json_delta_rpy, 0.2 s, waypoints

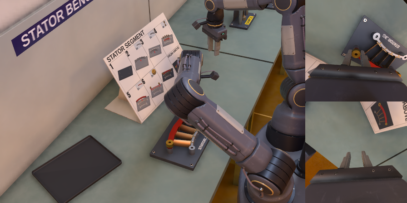R 442 -359 150, 0 0 -100, 83 -56 0, 34. L 421 -57 70, 0 0 -100, -46 89 0, 26. Base. Camera -8 985 1039, 38 -67 -64, -89 -45 -6

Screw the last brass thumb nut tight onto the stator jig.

{"right": {"position": {"x": -0.3, "y": 0.8, "z": 0.3}, "rotation": {"roll": 0.2, "pitch": -0.1, "yaw": 0.4}}, "left": {"position": {"x": -0.8, "y": 0.6, "z": -0.4}, "rotation": {"roll": 0.0, "pitch": 0.1, "yaw": -25.5}, "grip": 0.00}, "base": {"forward": -0.1, "left": 0.2, "turn_left": 0.0}}
